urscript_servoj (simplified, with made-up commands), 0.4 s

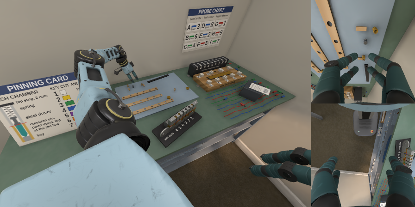R joints 127 29 -81 115 131 -98 2, 282 -42 365, 0 0 -100, 0 100 0, 112, tips 19 -66 131, 19 66 131, -19 66 131, -19 -66 131. L joints 44 95 -71 46 -49 65 26, 316 755 91, 34 -4 -94, 9 100 -1, 22, tips 18 19 131, 19 -19 131, -19 -19 131, -19 19 131. Torso joints 728. Base. Head 59 47. Camera 93 72 577, 35 58 -73, 86 -51 0
right: servoj([2.2248, 0.5051, -1.4211, 2.0094, 2.2946, -1.7143, 0.0336])
right: rq_move(0)
right: set_thumb([0.019, -0.066, 0.131])
right: set_index([0.019, 0.066, 0.131])
right: set_middle([-0.019, 0.066, 0.131])
right: set_ring([-0.019, -0.066, 0.131])
left: servoj([0.7763, 1.6630, -1.2338, 0.7942, -0.8632, 1.1291, 0.4544])
left: rq_move(204)
left: set_thumb([0.018, 0.019, 0.131])
left: set_index([0.019, -0.019, 0.131])
left: set_middle([-0.019, -0.019, 0.131])
left: set_ring([-0.019, 0.019, 0.131])
set_torso([0.728])
set_base([0.000, 0.000, 0.0000])
set_head([1.0325, 0.8208])

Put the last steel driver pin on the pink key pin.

right: servoj([2.2248, 0.5043, -1.4214, 2.0088, 2.2955, -1.7152, 0.0338])
left: servoj([0.7551, 1.6192, -1.2534, 0.7372, -0.8379, 1.0961, 0.4408])
left: set_thumb([0.018, 0.020, 0.131])
left: set_ring([-0.019, 0.018, 0.131])
set_base([0.000, 0.000, -0.0001])
